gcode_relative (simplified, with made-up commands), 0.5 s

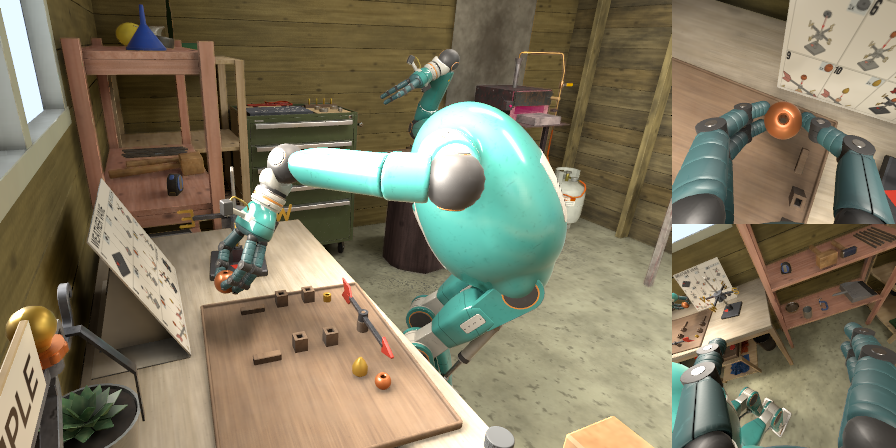R 285 -294 361, 70 51 -50, 48 -85 -21, 126, tips 0 -75 146, 12 74 147, -12 74 147. L 408 631 126, 33 46 -82, 82 -58 0, 33, tips 0 26 145, 12 -23 147, -12 -26 147. Base. Camera 20 1261 525, 26 -89 -37, -96 -29 2

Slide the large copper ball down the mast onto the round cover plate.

T2 G91 G1 X34.1 Y-99.8 Z88.4 A-0.6 B0.2 C-10.0 S18.2
